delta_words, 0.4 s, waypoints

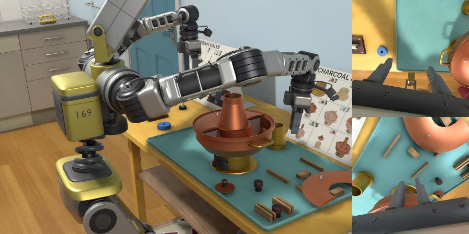R 332 550 1305, -14 99 1, -9 0 -100, 23. L 30 444 1651, 0 100 0, 33 0 -94, 79. Base. Camera 712, -2 35 94, 100 6 0

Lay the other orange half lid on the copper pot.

R right 63 down 85 near 82 tipnear 1 cw 16 tipright 7 L right 0 B500500500
